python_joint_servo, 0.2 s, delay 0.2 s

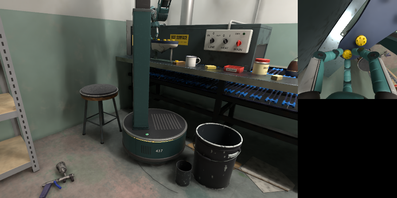R joints -100 30 80 -28 -82 -136, 43 508 886, -1 -1 -100, -61 -79 1, 27, tips 0 -22 152, 19 11 152, -19 11 152. Torso joints 703. Base. Camera -197 -1219 910, 11 93 -35, 99 -11 3
arm.servo_j([-1.742, 0.525, 1.398, -0.491, -1.429, -2.372])
arm.gripper.move(0.027)
arm.move_thumb(0.000, -0.022, 0.152)
arm.move_index(0.019, 0.011, 0.152)
arm.move_middle(-0.019, 0.011, 0.152)
torso.move(0.703)
base.move(0.000, 0.000, 0.000)

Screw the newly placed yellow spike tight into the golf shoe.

arm.servo_j([-1.729, 0.507, 1.424, -0.436, -1.387, -2.466])
arm.gripper.move(0.008)
arm.move_thumb(0.000, -0.016, 0.150)
arm.move_index(0.010, 0.006, 0.149)
arm.move_middle(-0.010, 0.006, 0.149)
